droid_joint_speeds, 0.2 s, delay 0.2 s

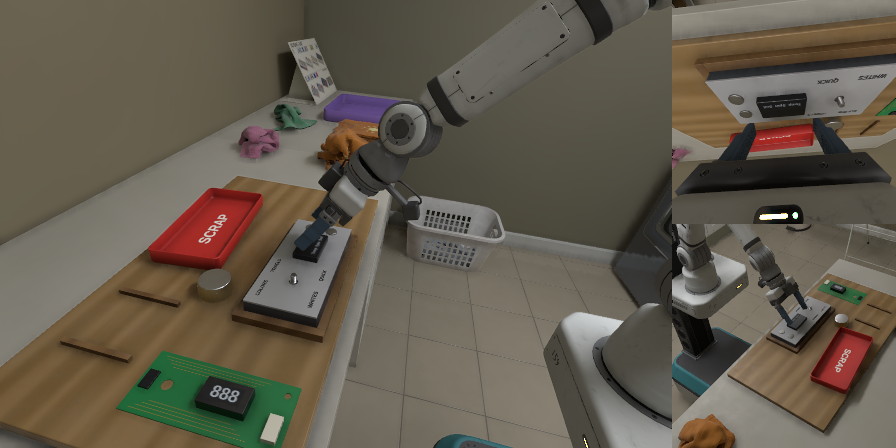R joints 6 15 121 21 10 -25, 613 -44 947, 58 0 -81, 0 100 0, 82. Torso joints 417. Camera 478 432 1258, 17 -84 -52, -97 -24 7

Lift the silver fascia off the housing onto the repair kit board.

[0.00, 0.08, 0.04, 0.55, -0.10, -0.56, 0.30, 0.000]
